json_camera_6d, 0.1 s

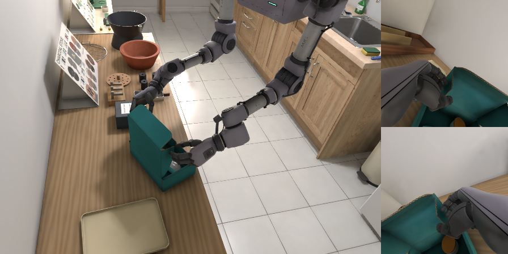R -187 -41 1162, 15 91 -38, -99 10 -14, 27, tips 15 27 124, 23 72 125, 5 66 125, -11 40 65, -27 38 58. L -50 82 1040, -86 -1 51, 39 -65 65, 26, tips 15 -28 125, 23 -72 125, 5 -66 125, -11 -40 65, -27 -37 58. Base. Camera 1748, 8 -74 -67
{"right": {"position": [-0.187, -0.041, 1.162], "rotation": [0.089, -0.393, -0.915, -0.985, 0.100, -0.138], "gripper": 0.027, "thumb": [0.015, 0.027, 0.124], "index": [0.023, 0.072, 0.125], "middle": [0.005, 0.066, 0.125], "ring": [-0.011, 0.040, 0.065], "little": [-0.027, 0.038, 0.058]}, "left": {"position": [-0.050, 0.082, 1.040], "rotation": [-0.327, -0.764, -0.556, 0.395, -0.645, 0.654], "gripper": 0.026, "thumb": [0.015, -0.028, 0.125], "index": [0.023, -0.072, 0.125], "middle": [0.005, -0.066, 0.125], "ring": [-0.011, -0.040, 0.065], "little": [-0.027, -0.037, 0.058]}, "base": [0.000, 0.000, 0.000]}

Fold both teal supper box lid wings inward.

{"right": {"position": [-0.182, -0.036, 1.155], "rotation": [0.170, -0.306, -0.937, -0.950, 0.202, -0.239], "gripper": 0.023, "thumb": [0.015, 0.028, 0.125], "index": [0.023, 0.067, 0.125], "middle": [0.005, 0.066, 0.125], "ring": [-0.012, 0.040, 0.065], "little": [-0.027, 0.037, 0.059]}, "left": {"position": [-0.058, 0.075, 1.044], "rotation": [-0.387, -0.804, -0.453, 0.523, -0.595, 0.610], "gripper": 0.024, "thumb": [0.015, -0.028, 0.125], "index": [0.023, -0.069, 0.125], "middle": [0.005, -0.066, 0.125], "ring": [-0.011, -0.040, 0.066], "little": [-0.027, -0.037, 0.059]}, "base": [0.000, 0.000, 0.000]}
